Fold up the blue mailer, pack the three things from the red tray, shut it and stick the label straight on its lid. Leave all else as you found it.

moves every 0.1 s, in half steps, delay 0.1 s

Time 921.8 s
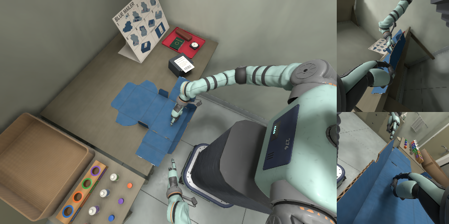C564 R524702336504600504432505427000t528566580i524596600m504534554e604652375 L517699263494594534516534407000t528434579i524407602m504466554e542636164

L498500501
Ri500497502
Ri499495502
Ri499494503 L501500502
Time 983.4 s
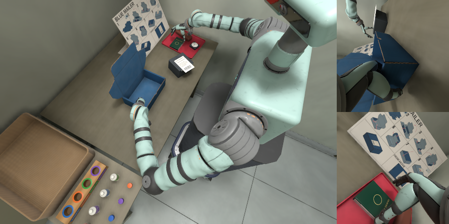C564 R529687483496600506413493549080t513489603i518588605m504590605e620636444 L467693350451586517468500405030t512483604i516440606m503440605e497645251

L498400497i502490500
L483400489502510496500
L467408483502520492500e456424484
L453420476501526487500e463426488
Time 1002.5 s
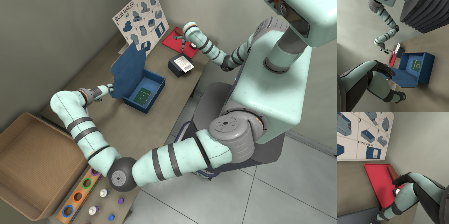C564 R538674453494600506519495598075t513495604i517583605m503584605e599668407 L442646337487591539426517435048t513491605i518431606m503430605e479615255

R553508558500538500500e498498508
R552508557500538500500e496496512
R552508557499536498500e493494512
R552506557497536499500e491492516
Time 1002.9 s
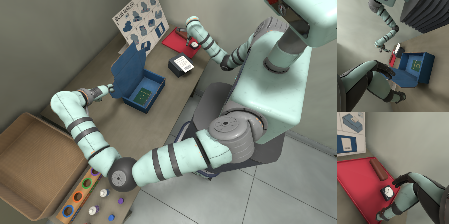C564 R550676466495600507546496589075t513495604i517583605m503584605e599667409 L442646337487591539426517435048t513491605i518431606m503430605e479615255

R549506556498536501500
R544504548500530500500
R534502537502522499500
R522500522502514499500
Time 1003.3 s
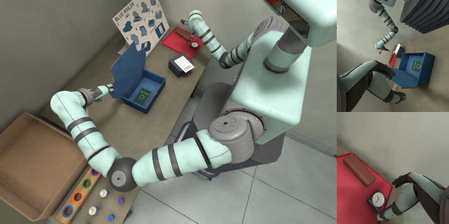C564 R560677477497600506566498575075t513495604i517583605m503584605e597665413 L442646337487591539426517435048t513491605i518431606m503430605e479615255

R510498508500506500500
R503498501500502500500
hold
hold
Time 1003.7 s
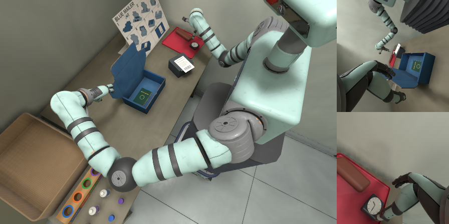C564 R561678479497600506570498571075t513495604i517583605m503584605e596665413 L442646337487591539426517435048t513491605i518431606m503430605e479615255

hold
hold
R502498499
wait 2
R502522499497500499500
R499546498493500497500
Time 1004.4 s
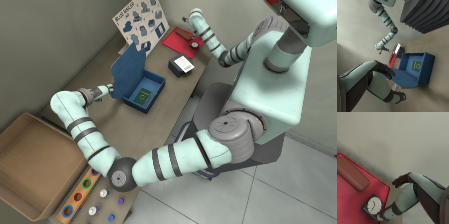C564 R561680479497600505570498572075t513495604i517583605m503584605e597665413 L442646337487591539426517435048t513491605i518431606m503430605e479615255

R500554500493500497500e516496509
R500554500493500497500e518496512
R502548499
R502542499497500499500
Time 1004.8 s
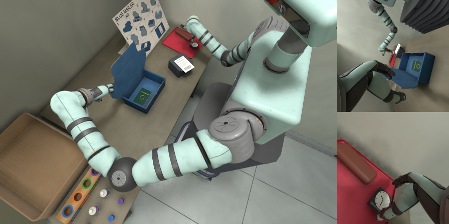C564 R561693479500600501570499572075t513495604i517583605m503584605e601665414 L442646337487591539426517435048t513491605i518431606m503430605e479615255

R503536501
R502532499
R502518499
hold
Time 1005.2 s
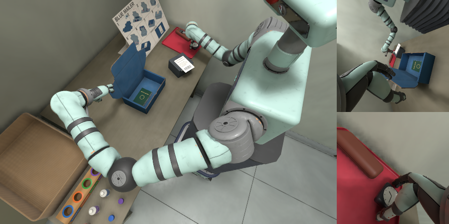C564 R561700479500600500570500572075t513495604i517583605m503584605e602665415 L442646337487591539426517435048t513491605i518431606m503430605e479615255

hold
Rt500504500i500496500m500498500
Rt500510500i500491500m500492500
Rt500513500i500487500m500488500
Rt500513500i500488500m500488500
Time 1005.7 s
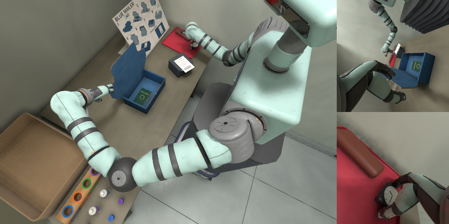C564 R561700479500600500570500572055t513505604i517573605m503574605e602665415 L442646337487591539426517435048t513491605i518431606m503430605e479615255

Rt500506500i500495500m500488500
Rt500504500m500501500
Rt500513500i500493500m500500499
Rt501521498i500488499m500497499
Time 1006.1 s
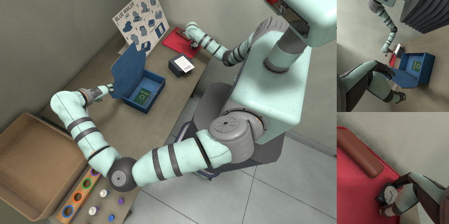C564 R561700479500600500570500572052t513507605i517571605m503573605e602665415 L442646337487591539426517435048t513491605i518431606m503430605e479615255

Rt501522497i500486499m500494499
Rt502522497i500485499m500493499
Ri500484498m500492499
hold
Rm500493499
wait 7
R500466500
R500434500e480498499
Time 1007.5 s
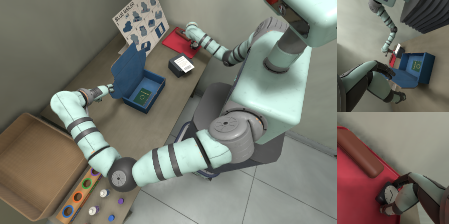C564 R561699479500600500570500572050t513508605i518571605m503572605e601665414 L442646337487591539426517435048t513491605i518431606m503430605e479615255

R501418497e472496497
R499414496500498500500e462498494
R485426481500488500500e465502487
R470444462502478499500e470506477
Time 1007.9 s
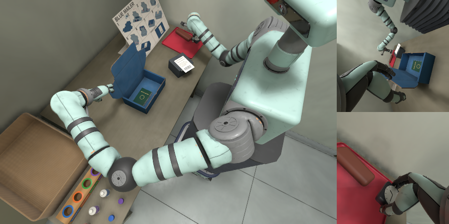C564 R560681478499600500568500573050t513508605i518571605m503572605e595665413 L442646337487591539426517435048t513491605i518431606m503430605e479615255

R458464448503470501500e481510467
R452482443503464501500
R450490440501462502500
R451490441502464503500
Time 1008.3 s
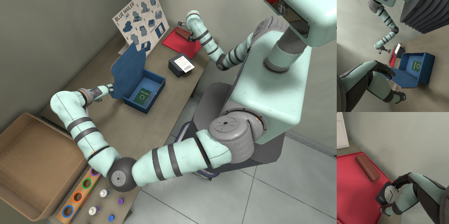C564 R550675467499600502548499587050t513508605i518571605m503572605e593667406 L442646337487591539426517435048t513491605i518431606m503430605e479615255

R451492441502464503500e512506492
R451492441501462502500e511502498
R451492441501462502500e506502498
R450490440502462503500e504500502
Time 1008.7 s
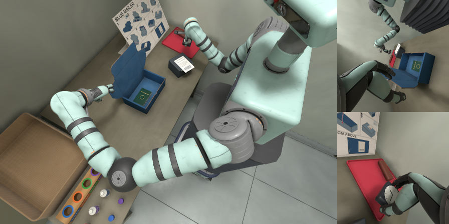C564 R539673454497600504522497598050t513508605i518571605m503572605e595668404 L442646337487591539426517435048t513491605i518431606m503430605e479615255

R450490440502462503500e499498506
R451492441501464502500e497496509
R451492441501464502500
R450492440501462502500
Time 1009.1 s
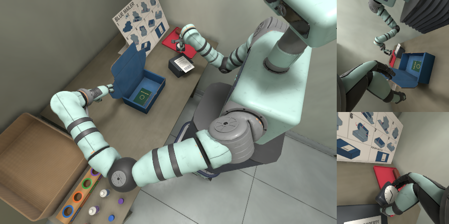C564 R527672440494600505493495600050t513508605i518571605m503572605e595668406 L442646337487591539426517435048t513491605i518431606m503430605e479615255

R450492440502462503500
R450492440502462503500e488488525
R450494440501462502500e483486528
R450496440501462502500e478484524
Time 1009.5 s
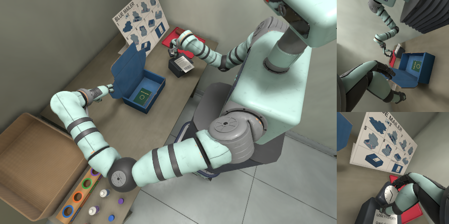C564 R516670426492600505465492593050t513508605i518571605m503572605e592666409 L442646337487591539426517435048t513491605i518431606m503430605e479615255

R447496439501462502500e474484522
R447496439499464503500e471482522
R448498436499464503500e468480521
R448500433502462503500e466478520
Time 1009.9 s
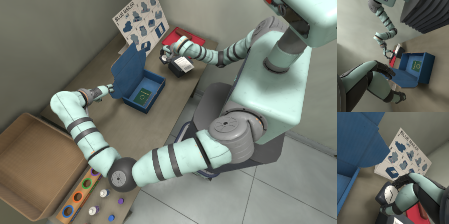C564 R504670412489599504440491580050t513508605i518571605m503572605e585662413 L442646337487591539426517435048t513491605i518431606m503430605e479615255

R447502435502462503500t503522496i498485498e462478518
R447502435501462502500e459476515
R447504435501462502500e457474512
R451512441500466500500e460474508
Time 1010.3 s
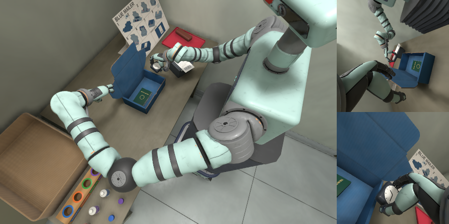C564 R492671397487599503420488558050t514508605i517571605m503572605e576657416 L442646337487591539426517435048t513491605i518431606m503430605e479615255

R466536460498476497500e474484505
R482560481497488492500t500521497e488494501
R494574494498496489500e496500498
R498574501498498489500
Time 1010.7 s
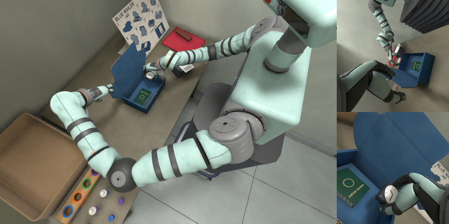C564 R485682389492600501411492546050t514508604i516571605m503572605e573656415 L442646337487591539426517435048t513491605i518431606m503430605e479615255

R499568503498500489500
R501558502499500491500
R503542501499500496500
R504526502
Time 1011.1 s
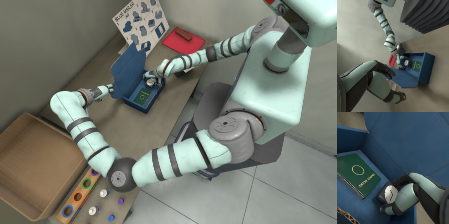C564 R485698389500600500411500545050t514508604i516571605m503572605e573656413 L441646337487591539426517435048t513491605i518431606m503430605e479615255

R504512502t499521497i501485499m501494500
hold
hold
hold
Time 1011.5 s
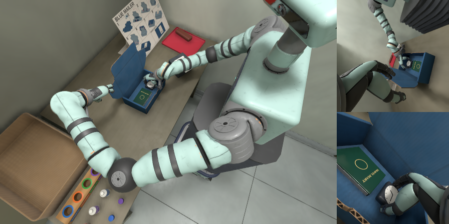C564 R485700389500600500411500545050t512508604i518571605m504572606e573657413 L442646337487591539426517435048t513491605i518431606m503430605e479615255

hold
hold
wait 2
Rt501511499i499492499m500496499
Rt501500500i500499500m500499500
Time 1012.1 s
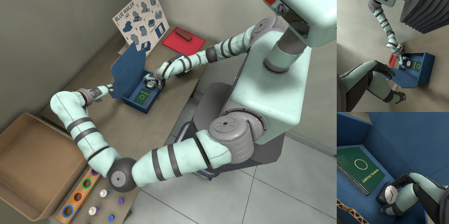C564 R485700389500600500411500545051t512508604i518571605m504572606e573657413 L442646337487591539426517435048t513491605i518431606m503430605e479615255

Rt500499500i500501500m500501500
Rt500499500i500502500m500502500
Rt500499500i500502500m500503500
Rt500498500i500503500m500503500
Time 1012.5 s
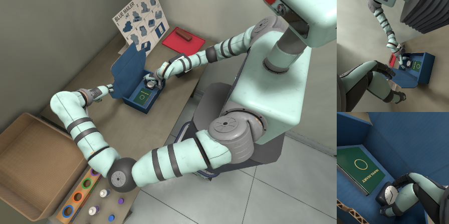C564 R485699389500600500411500545055t512506604i518573605m504574606e573657413 L442646337487591539426517435048t513491605i518431606m503430605e479615255

Rt500493500i500506500m500506500
Rt500494500i500505500m500503500
Rt500497500i500502500
hold
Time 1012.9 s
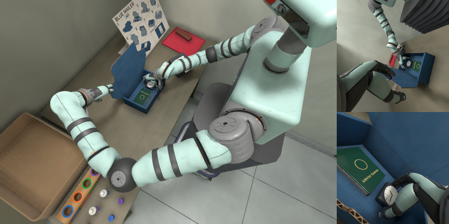C564 R485699389500600500411500545065t513500604i518578605m504578606e573657413 L442646337487591539426517435048t513491605i518431606m503430605e479615255

Rt501500500
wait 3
R503480501499500503500
R503452501499500510500e503494512
R506426501502500518500e508494519
R507406500503500522500e508496516
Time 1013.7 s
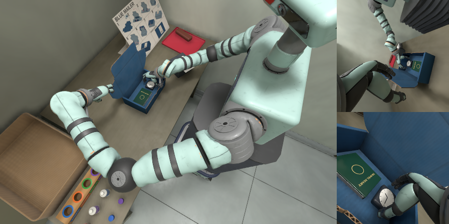C564 R485688389490599501411491545065t513500604i518578605m504578606e574656416 L442646337487591539426517435048t513491605i518431606m503430605e479615255

R515406512502506521500t500501500i500499500e515500512
R530424531500518514500t500507501i500496501m500498500e523506506
R542450549497528507500t500502500i500498500e530512502
R550474560497532499500t500504500i500497500
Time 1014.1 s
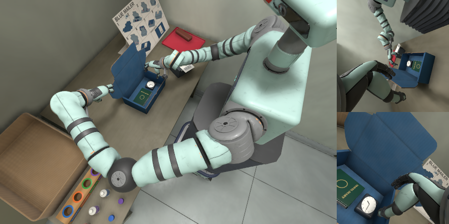C564 R490674396481598502419483556060t513504605i518576606m504577606e580657417 L442646337487591539426517435048t513491605i518431606m503430605e479615255

R556490566497536495500t500511500i500493500m500497500
R557494568497538495500t500501500i500499500m500499500
R554496570498538494500t500497500i500502500m500499500e528516488
R552498571498538494500e525512491
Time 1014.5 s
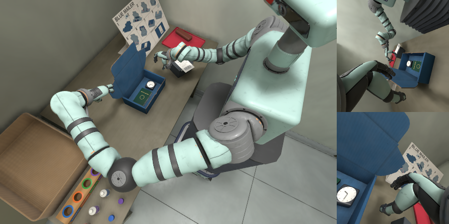C564 R502672411485599504436488576054t513507605i518573606m504575606e588662415 L442646337487591539426517435048t513491605i518431606m503430605e479615255

R548500572497538495500e522512490
R547502574497538495500e521510491
R545506578498538497500
R542508578499538498500
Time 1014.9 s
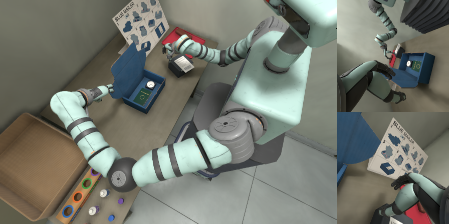C564 R512673427489599504460492591059t513504605i518575606m504575606e593664413 L442646337487591539426517435048t513491605i518431606m503430605e479615255

R542508580499538498500
R540510582499536498500e508498509
R537512584499538498500e506494516
R535512585499538498500e500492514
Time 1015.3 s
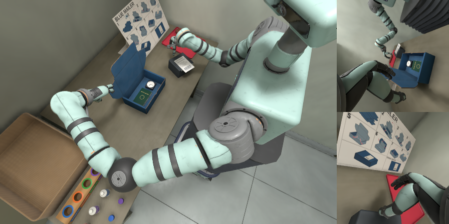C564 R520676445491599505487493599059t513504605i518575606m504575606e595664414 L442646337487591539426517435048t513491605i518431606m503430605e479615255

R535512585497536499500e497492514
R535514585498536501500e495490518
R534514583500538500500e493486522
R534512583500538500500e488484525
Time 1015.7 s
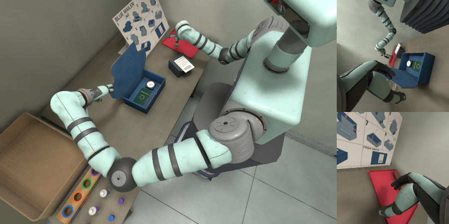C564 R527679464493600506515495599059t513504605i518575606m504575606e595662418 L442646337487591539426517435048t513491605i518431606m503430605e479615255

R534512583500536500500e483482526
R535512585500536500500e483478528
R532512584498538501500e479472533
R534512583498538501500e476468535
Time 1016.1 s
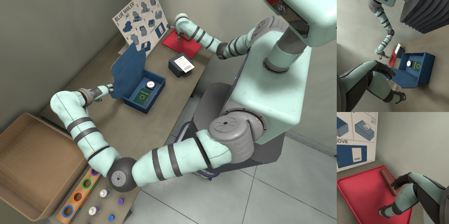C564 R534682483495600506542497590059t513504605i518575606m504575606e591657424 L442646337487591539426517435048t513491605i518431606m503430605e479615255

R534512583500536500500e474462537
R532512580500534500500
R528510568500530500500
R523506552500524500500
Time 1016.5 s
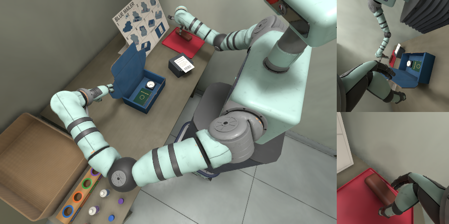C564 R540686500496600506564498576059t513504605i518575606m504575606e585649432 L442646337487591539426517435048t513491605i518431606m503430605e479615255

R515502533500516500500
R506498513
R504496502
hold
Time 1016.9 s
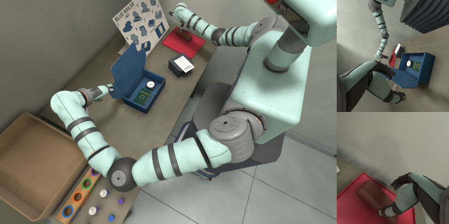C564 R542686505497600506570498572059t513504605i518575606m504575606e583645434 L442646337487591539426517435048t513491605i518431606m503430605e479615255

hold
hold
R501498497
hold
R501498497
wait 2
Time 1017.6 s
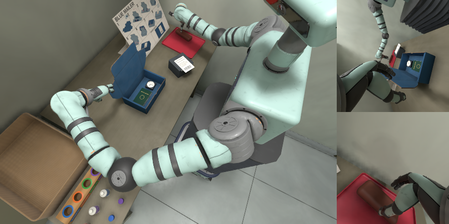C564 R542687505497600506570498572059t513504605i518575606m504575606e583645434 L442646337487591539426517435048t513491605i518431606m503430605e479615255

R499520503493500497500t500497500i500502500m500502500
R499542506489502495500
R501546504492502496500
R503542501
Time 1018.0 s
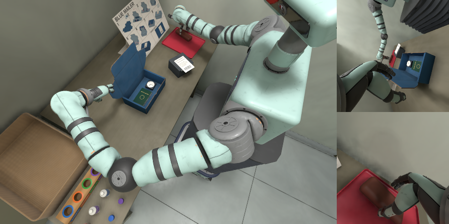C564 R542695506500600500570500571063t513501605i518577606m504577606e578641435 L442646337487591539426517435048t513491605i518431606m503430605e479615255

R503522498
hold
hold
Rt500501500i500499500m500497500
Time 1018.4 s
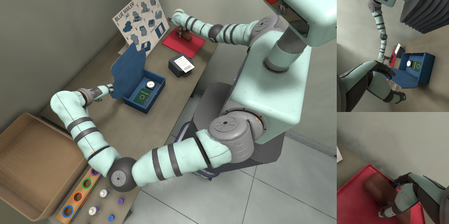C564 R542698506500600500570500571063t513501605i518577606m504577606e577641435 L442646337487591539426517435048t513491605i518431606m503430605e479615255

Rt500507500i500493500m500492500
R502498499t500510500i500489500m500488500
Rt500510500i500489500m500488500
Rt500509500i500491500m500494500
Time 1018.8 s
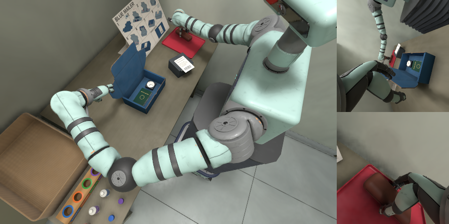C564 R542698506500600500570500571047t513508605i518568606m504567606e577641435 L442646337487591539426517435048t513491605i518431606m503430605e479615255

Rt500499499i500500499m500499499
Rt500508499i500497499m500497498
Rt501516498i499492498m500495498
Rt501521497i499488498m500493498
hold
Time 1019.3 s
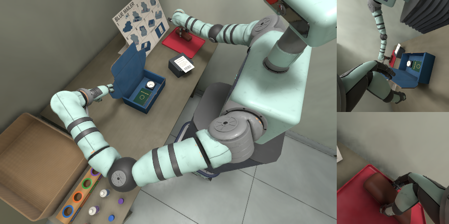C564 R542698506500600500570500571045t513509604i518566605m504567605e577641435 L442646337487591539426517435048t513491605i518431606m503430605e479615255

Rt501522497i500486498m500490498
hold
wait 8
R504494495
hold
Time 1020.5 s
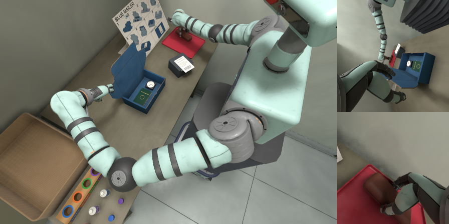C564 R542698506500600500570500571044t513508604i518565605m504566605e577641435 L442646337487591539426517435048t513491605i518431606m503430605e479615255

hold
hold
R503464498
R502432499
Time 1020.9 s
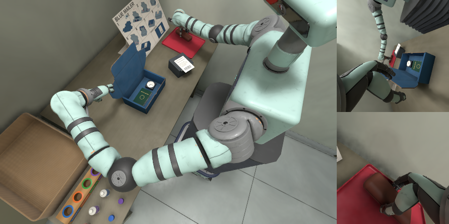C564 R542697506500600500570500571044t513508604i518565605m504566605e579642435 L442646337487591539426517435048t513491605i518431606m503430605e479615255

R502420496
R498416489500496500500e505498504
R489430466500486500500
R481450438500474500500
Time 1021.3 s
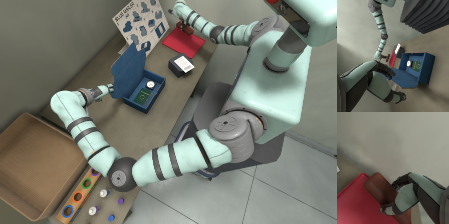C564 R541680504499600501568500573044t513508604i518565605m504566605e581644434 L442646337487591539426517435048t513491605i518431606m503430605e479615255

R474470421503468501500
R471484413503464501500
R469490410501462502500t500522497m500492499e519540461
R469492410501464502500e518534466
